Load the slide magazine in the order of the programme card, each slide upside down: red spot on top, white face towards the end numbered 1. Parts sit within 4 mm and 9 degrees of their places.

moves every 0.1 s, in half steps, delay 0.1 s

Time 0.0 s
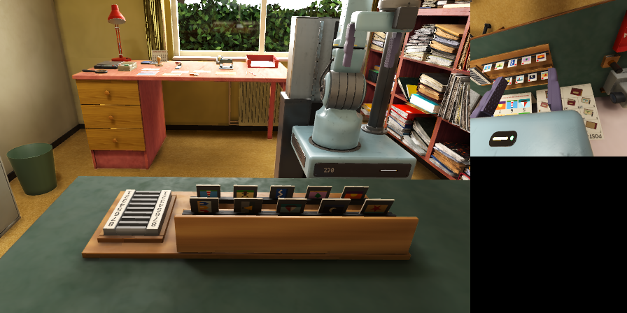C524 R574520406500600499600500500072e584447484

hold
B500497500
B500489500
B500478500
B500466500
B500456500
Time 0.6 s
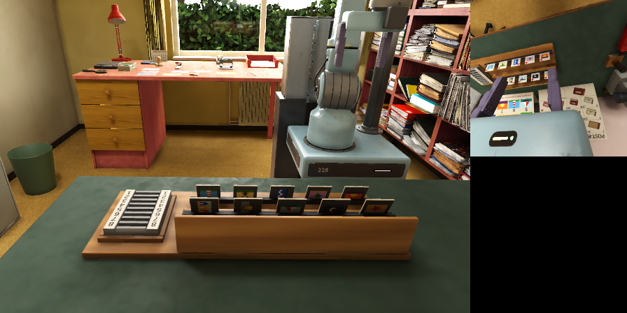C524 R568520406500600499600500500072e580447484

B500449500
B500443500
B500439500
B500436500
B500436500
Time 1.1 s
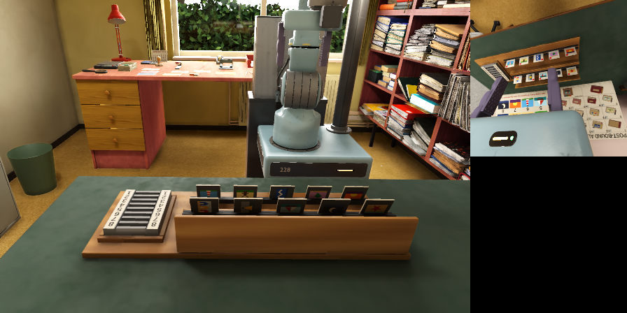C524 R538520406500600499600500500072e551447484

B500439500
B500442500
B500448500
B500455500
B500465500
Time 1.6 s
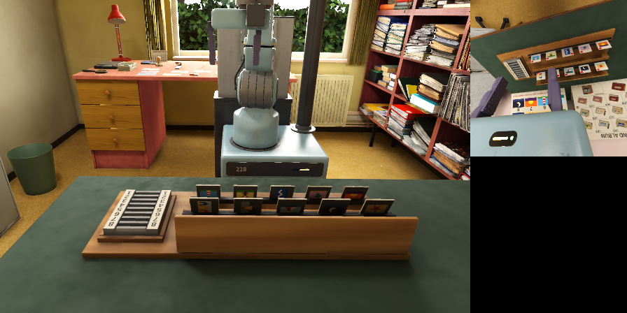C524 R506520406500600499600500500072e519447484

B500474500
B500486500
hold
hold
hold
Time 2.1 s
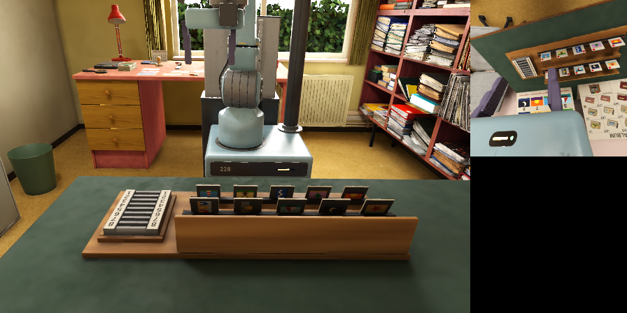C524 R497520405500600499600500500072e507447484

hold
hold
R501504498500496500460
R501510496500492500460
R500520488500486500460
R501528484500480500465
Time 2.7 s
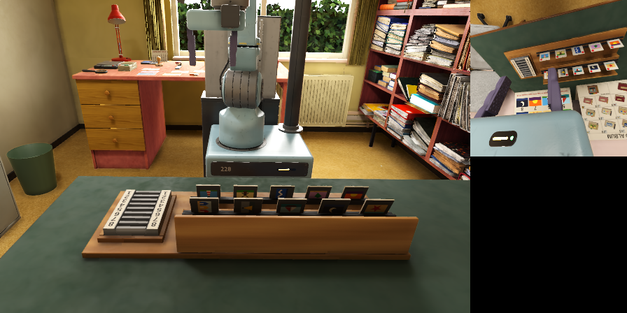C524 R497521405500600499600500503060e507447483

R502534482500472500500
R503536481500466500500
R503538481500462500500
R503538481500462500500
R502536482500462500500
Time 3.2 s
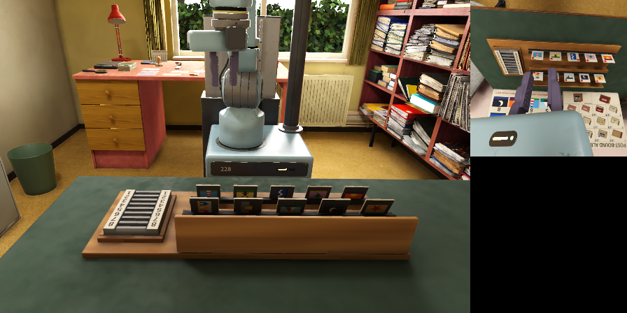C524 R498530400500600499595500531025e506448475

R502534482500462500500
R502534482500462500500
R502534482498462499500
R502534482499462497500
R502532482500462500500
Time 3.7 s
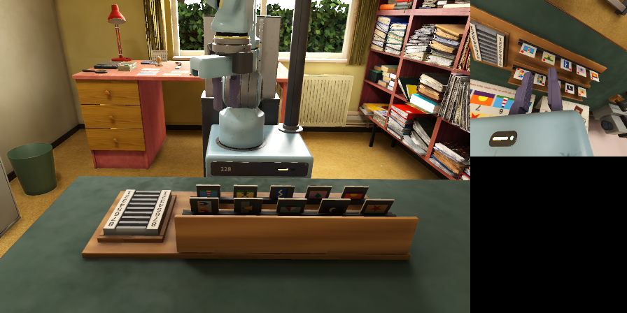C524 R498540395500600499578500563025e505449466

R502532482500462500500
R504532483500464500500
R502534482500464500500
R502534482500462500500
R502536482500462500500
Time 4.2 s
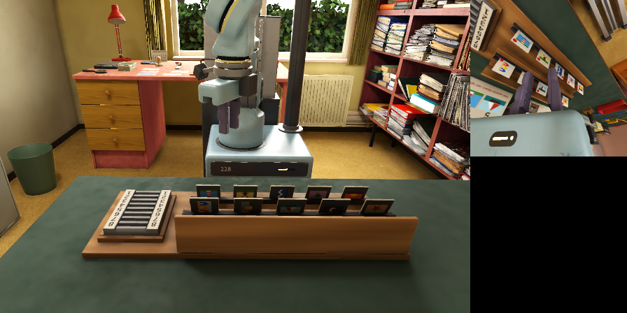C524 R499549390500600500551500586025e503451457

R502536482498462499500
R503536481498462499500
R501538479500464500500
R501536479500468500500
R502534482500472500500
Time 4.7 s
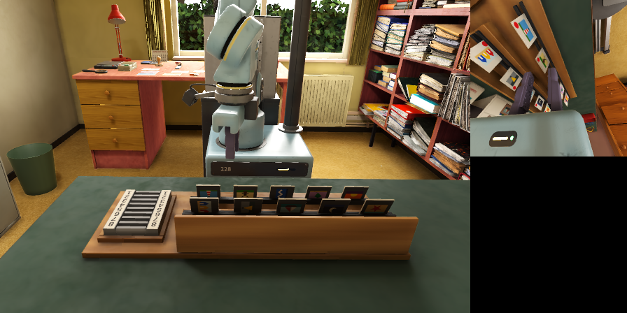C524 R500560384500600500514500599025e500456444

R502526487500480500500
R501518491500486500500
R501508496
R501504498
R501502498500498500500
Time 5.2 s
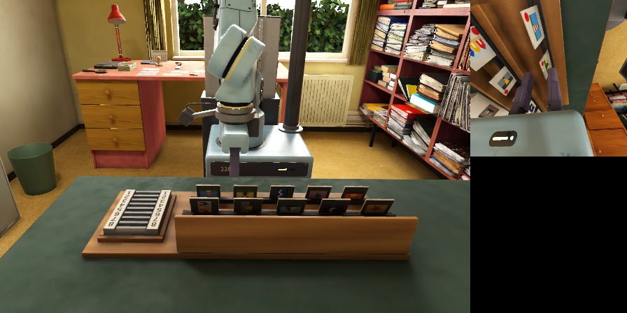C524 R500565382500600500500500600025e499458440

R500500500
hold
hold
hold
R506504499
R513510499
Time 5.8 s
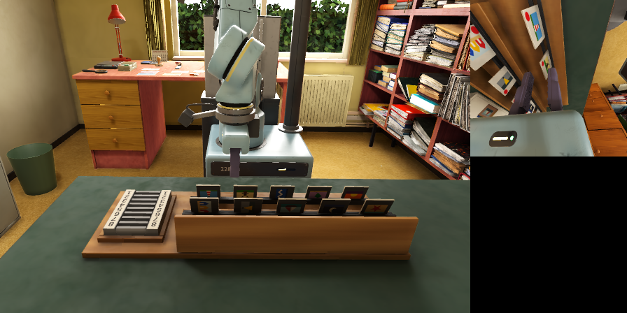C524 R500565381500600500499500600025e499458440

R523522498
R528532497
R520536499500502500500
R507532500
R503520499
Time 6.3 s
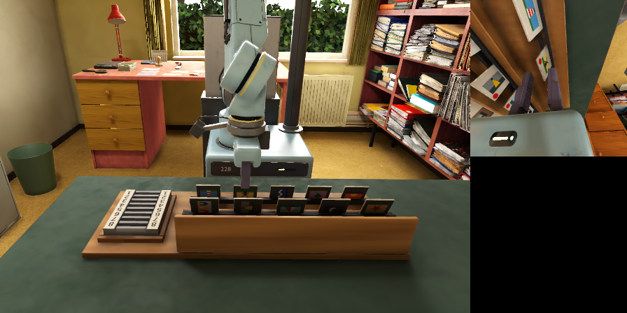C524 R506572381500600500500500600025e501460435

hold
R500502500
hold
hold
hold
R500498500500500500475
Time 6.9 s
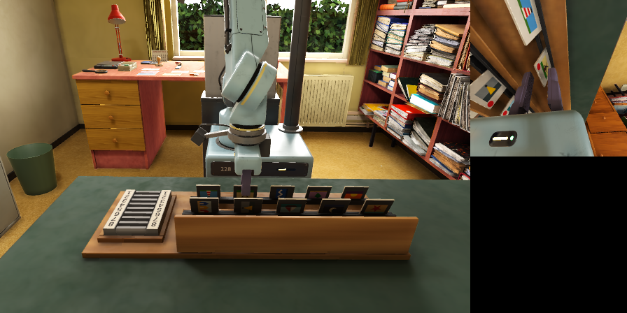C524 R506574381500600500500500600025e501461433

hold
R500500500
hold
hold
hold
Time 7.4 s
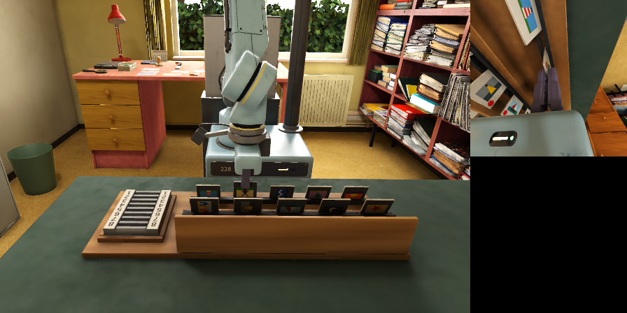C524 R506574381500600500500500600002e501461433

R500496500
R500490500
R498476499
R496458499
R484446499
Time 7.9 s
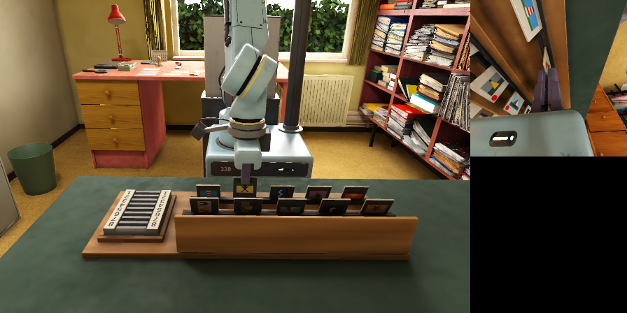C524 R506570381500600500500500600002e501460435

R462440499
R437448497
R417468498
R407490496
R402504496500500500500
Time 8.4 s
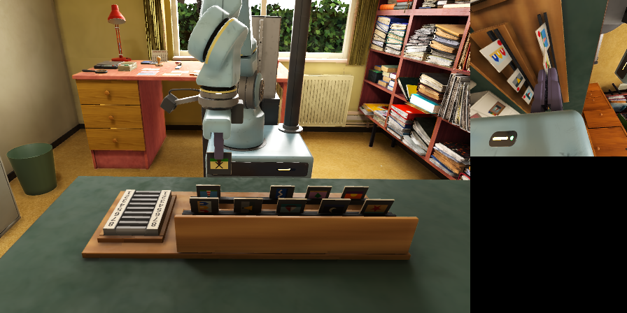C524 R490558380500600500500500600002e497456444

R402512496
R405516495
R411518497
R425518498
R443518499
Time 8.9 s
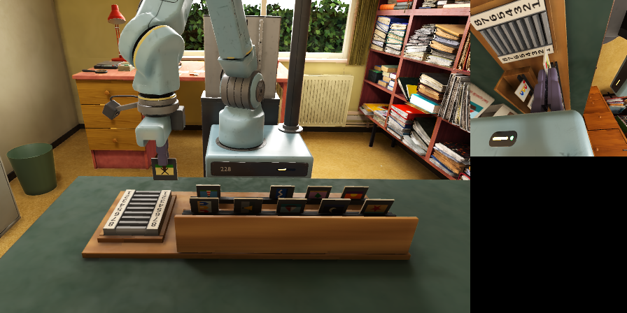C524 R465562379500600500500500600002e486460440

R463518498
R478516497
R491510499498500499500
hold
R502500501
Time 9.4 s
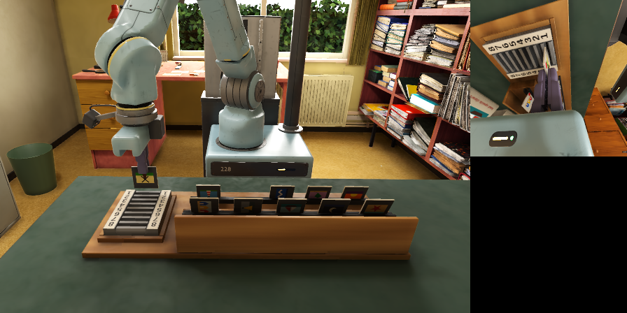C524 R458565379500600500500500600002e480463437

hold
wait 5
R500508500
R499518502
R499520502
R500518500
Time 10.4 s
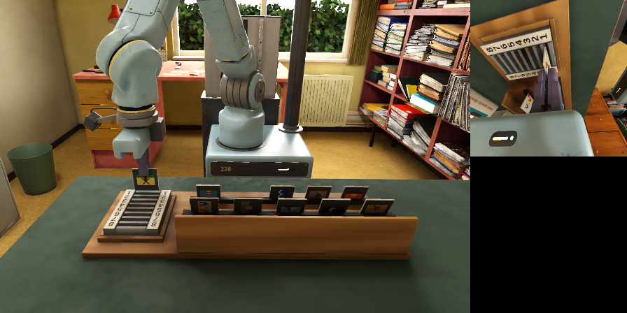C524 R458568379500600500500500600002e479464436

R500516500
R500516500
R500514500
R500512500
R500508500
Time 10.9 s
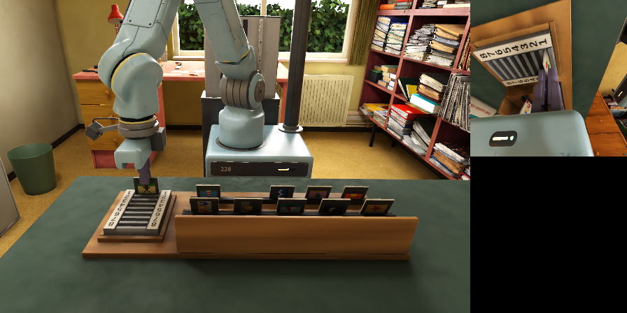C524 R458572379500600500500500600002e479465434

R500506500
hold
hold
hold
R500500500500500500519
hold
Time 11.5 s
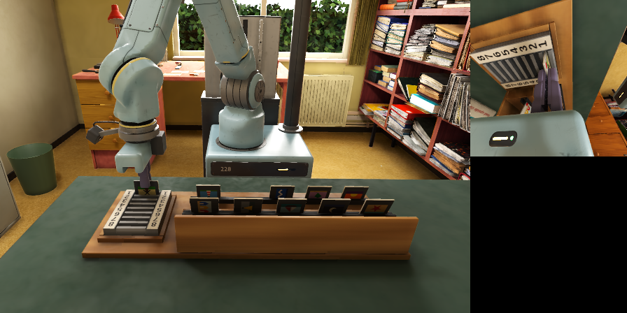C524 R458573379500600500500500600002e478466434

hold
hold
hold
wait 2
R499498502
R499494502
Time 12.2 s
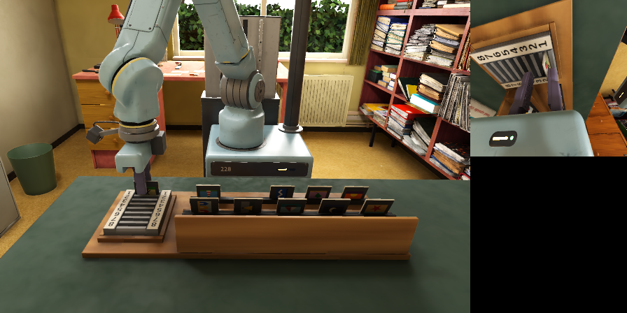C524 R458573379500600500500500600025e478466434

R500486500
R505474496501500496500
R510462492502500487500
R520458484501500477500
R534464474499500468500
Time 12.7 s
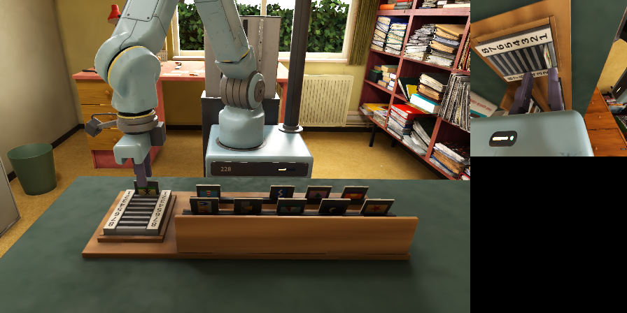C524 R459568378505600500500500600025e478464436

R544472466500500464500
R546478463501500462500
R547486461499500461500
R548490462499500461500
R547494464501500462500e473530472
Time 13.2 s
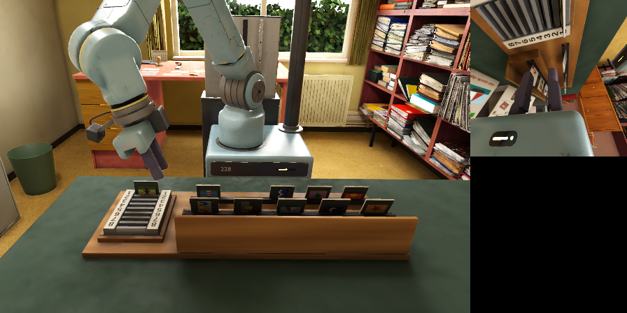C524 R470560370536593500499500600025e471468435

R548500462501500462500
R548508462500500464500
R541520467499502468500
R529528478499502476500
R514534490500500486500
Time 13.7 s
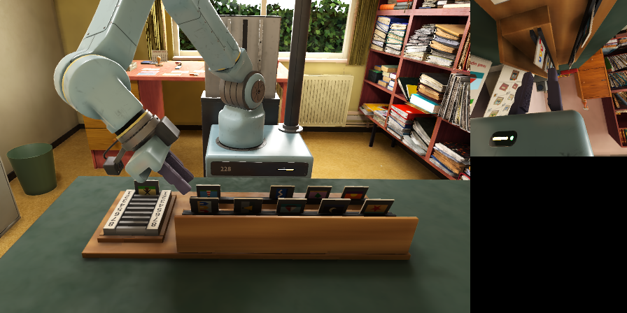C524 R483562360565576501499500600025e463478426

R505526496500500493500
R501514498499500497500
hold
hold
hold
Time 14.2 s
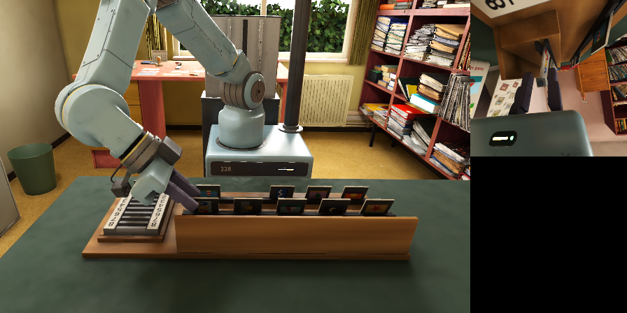C524 R485567358571571501499500600025e459483423

hold
R499500502500500500475
hold
R500500500
hold
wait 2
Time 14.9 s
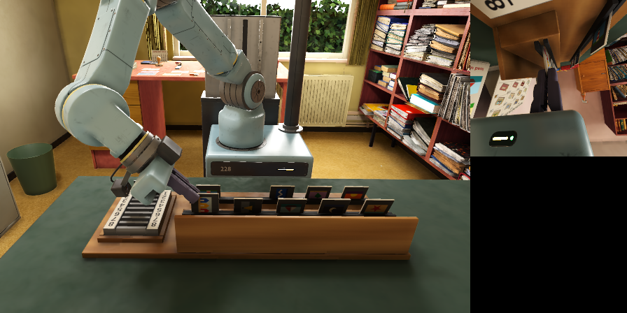C524 R485567359571571501499500600002e459483423

R500496500
R500488500
R500478500499500504500
R499470502501500510500
R494470506501500520500
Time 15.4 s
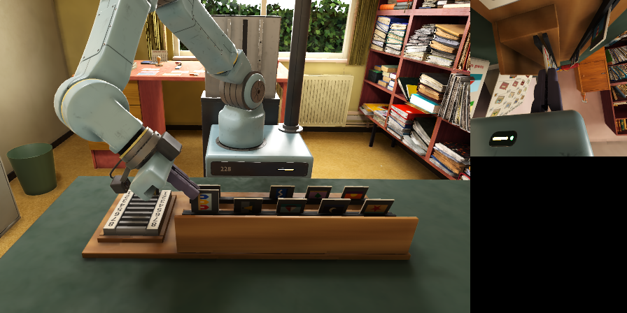C524 R484565359570572500499500600002e460481424

R487476508500498529500
R482484512501498534500
R481492514503498535500
R480496516502498537500
R480500513502498537500
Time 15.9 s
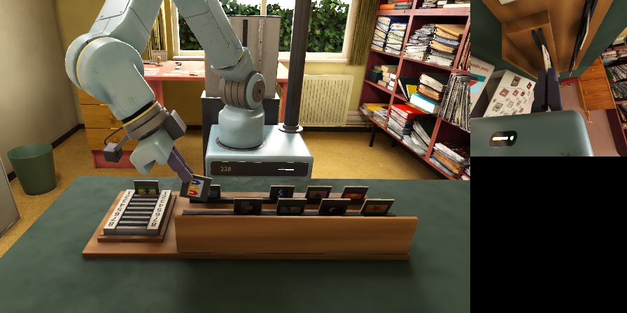C524 R481559361549587502499499600002e470472428

R481502514502498537500
R482504512500498536500
R484504513500498536500
R482504512502498537500
R483506511502498537500
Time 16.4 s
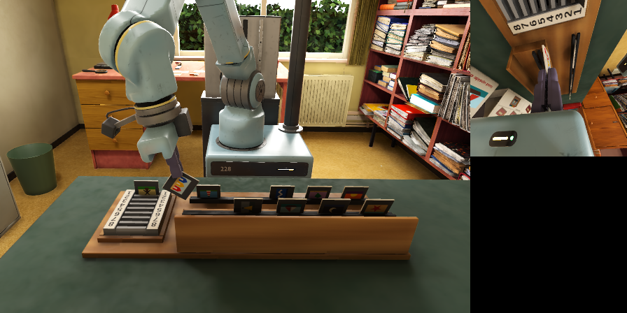C524 R475560365513599503498497600002e484465431

R485506512502498537500
R485508512502500537500
R485508512502500537500
R484510513503498535500
R483510515502498537500
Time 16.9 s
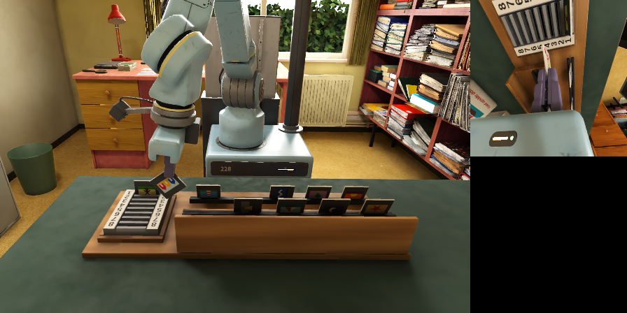C524 R471561368479598505498495600002e495464430

R482510512502498537500
R482510512502498537500
R480512513500498536500
R478514515500498536500
R480512513501498534500
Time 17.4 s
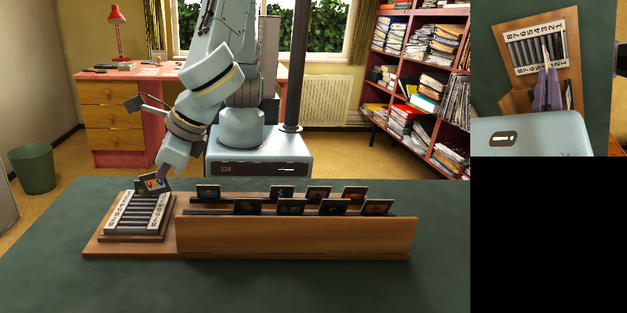C524 R466564372450587505499494600002e505465427

R482510512502498530500
R485508512502500523500
R488506507502500516500
R492506505501500510500
hold
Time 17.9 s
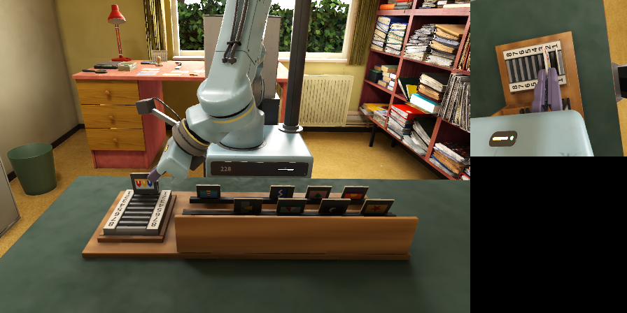C524 R462567374431572505500493600002e513468423

R499500502
hold
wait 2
R500504500
R501510498
R503514499
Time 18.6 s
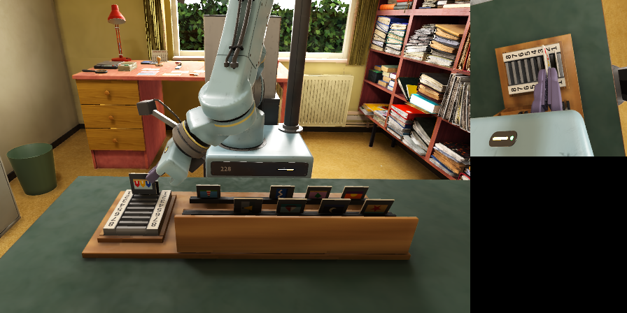C524 R461567375429571505500493600002e514469422

R502516501
R500516500
R500516500
R499514502494500501500e512508493
R499512504490500501500
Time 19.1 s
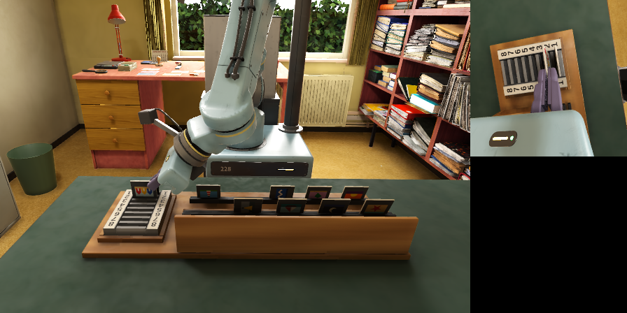C524 R462571375429571505500493600002e514471419

R502508504490500501500
R501506503493500500500
hold
hold
R500502500500500500500
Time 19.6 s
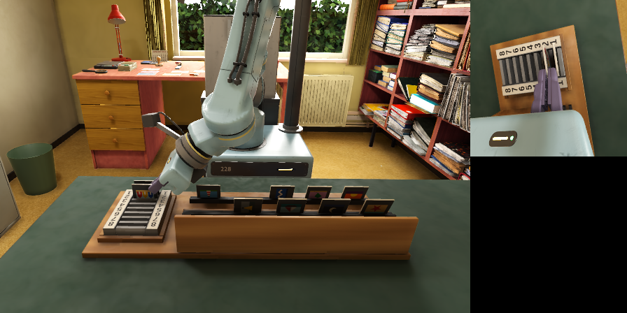C524 R462573375429571500500500600002e517471419

hold
hold
hold
R498502499500500500519
hold
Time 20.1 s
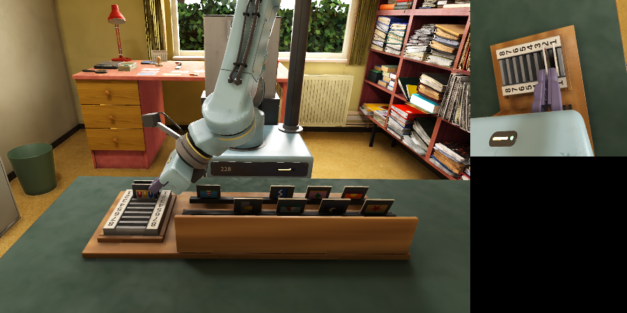C524 R462573376429570500500500600002e517471419

R499502502
hold
hold
hold
R500496500
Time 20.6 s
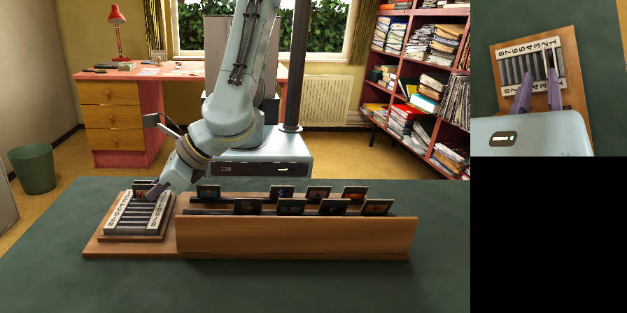C524 R462574376429570500500500600025e517472419

R500488500
R504478498501500498500
R520466494501500496500
R543462492498500492500
R574470489500500486500
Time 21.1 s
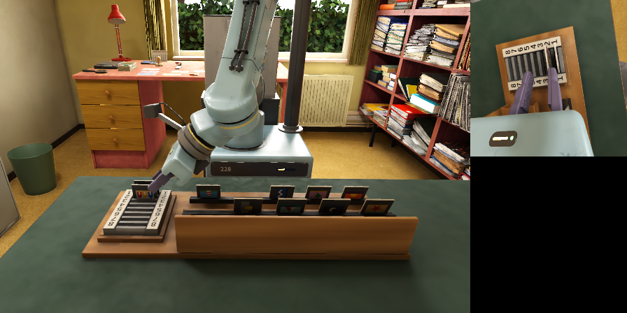C524 R465568375431572500500500600025e516469423

R597480483501500479500
R610486479501500477500
R611490480499500476500
R613492481500500474500
R613494481501500472500
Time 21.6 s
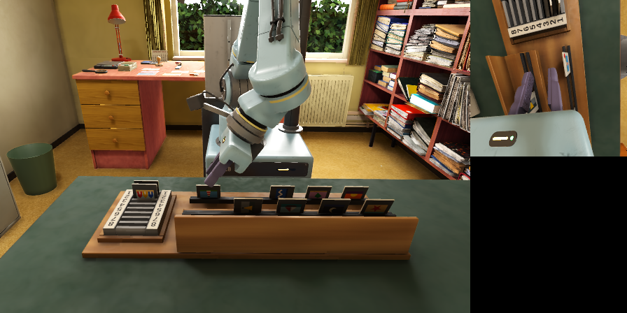C524 R492563370446584499499500600025e518464429

R614494479500500471500
R612494478500500471500
R611494480500502471500
R611494480500502471500
R614492479500500471500
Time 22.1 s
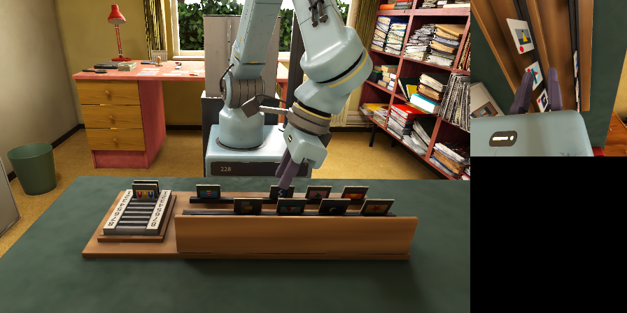C524 R523561365470595500500500600025e520465429

R614494479500500471500
R611500480500500474500
R606506481501500477500
R592520484499500480500
R565530488498502484500
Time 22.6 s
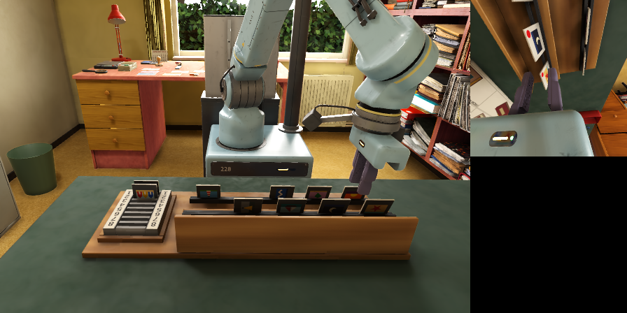C524 R554561360494600500499500600025e525469424

R533534493
R512530496501500496500
R503518499
R499508502
hold
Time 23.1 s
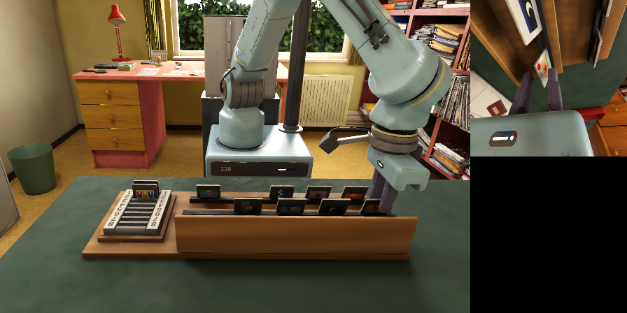C524 R560568359500600500499500600025e527474419

hold
R498500499
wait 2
R501496498
R501494498
hold
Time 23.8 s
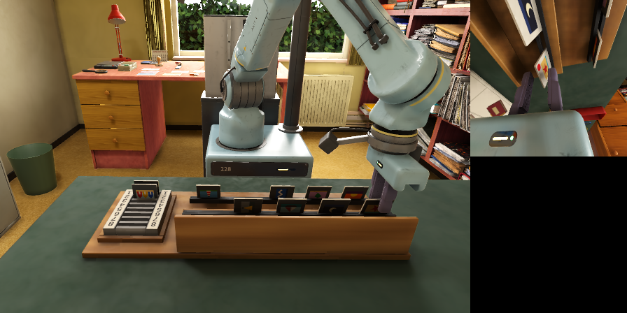C524 R560567359500600500499500600025e527473419

hold
hold
R500500500500500500475
hold
hold
hold
